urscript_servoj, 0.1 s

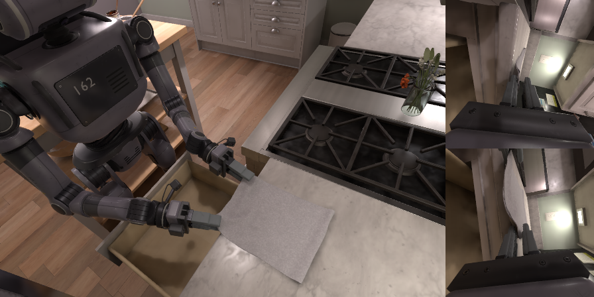R joints 13 6 -17 92 -151 22 -109, 597 -111 934, 90 41 -13, 12 5 99, 16. L joints 17 -4 -31 86 -48 -33 -36, 603 49 938, 99 -11 -13, 13 0 99, 16. Torso joints 419. Camera 833 -293 1537, -45 50 -74, 83 55 -13
servoj([0.2310, 0.1081, -0.2888, 1.6116, -2.6285, 0.3847, -1.8991]) # right
rq_move(212) # right
servoj([0.3040, -0.0625, -0.5461, 1.5000, -0.8324, -0.5698, -0.6369]) # left
rq_move(213) # left
set_torso([0.419])

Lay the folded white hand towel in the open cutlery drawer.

servoj([0.2306, 0.1138, -0.2967, 1.5968, -2.6202, 0.3665, -1.9027]) # right
rq_move(255) # right
servoj([0.2956, -0.0649, -0.5402, 1.4869, -0.8547, -0.5530, -0.6181]) # left
rq_move(254) # left
